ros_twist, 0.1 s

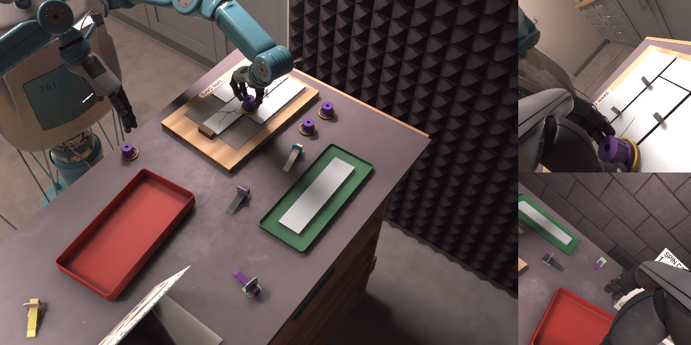R 509 -27 250, 0 0 -100, 100 0 0, 96, tips 15 -12 123, 21 106 124, 4 106 125. L 548 318 67, -1 0 -100, 100 3 -1, 32, tips 15 -23 124, 24 -71 125, 7 -71 125. Base. Camera 1371 -375 1130, -47 40 -79, 69 73 -3

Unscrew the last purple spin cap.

right_twist: {linear: {x: 0.000, y: 0.000, z: 0.000}, angular: {x: 0.00, y: 0.00, z: 0.00}}
right_gripper: {position: 0.096}
right_thumb: {thumb_x: 0.000, thumb_y: 0.000, thumb_z: 0.000}
right_index: {index_x: 0.000, index_y: 0.000, index_z: 0.000}
right_middle: {middle_x: 0.000, middle_y: 0.000, middle_z: 0.000}
left_twist: {linear: {x: 0.000, y: 0.000, z: 0.000}, angular: {x: 0.00, y: 0.00, z: 0.00}}
left_gripper: {position: 0.024}
left_thumb: {thumb_x: 0.000, thumb_y: 0.000, thumb_z: 0.000}
left_index: {index_x: 0.000, index_y: 0.000, index_z: 0.000}
left_middle: {middle_x: 0.000, middle_y: 0.000, middle_z: 0.000}
cmd_vel: {linear: {x: 0.000, y: 0.000}, angular: {z: 0.00}}
